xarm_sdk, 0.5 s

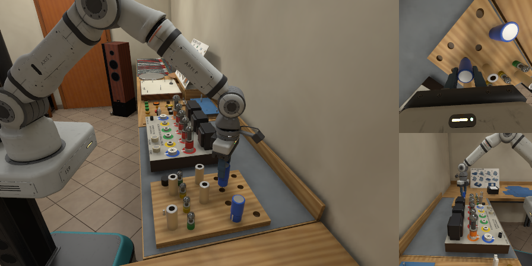R 668 -53 102, -1 0 -100, -41 -91 1, 34. Base. Camera 589 -606 532, 0 88 -48, 100 2 3
arm.set_servo_cartesian([668.3, -52.8, 101.7, 179.6, 0.2, -24.0])
arm.set_gripper_position(261)
base.move(0.0, 0.0, 0.0)

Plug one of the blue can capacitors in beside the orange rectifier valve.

arm.set_servo_cartesian([651.2, -23.5, 212.9, 179.7, 0.2, -24.0])
arm.set_gripper_position(0)
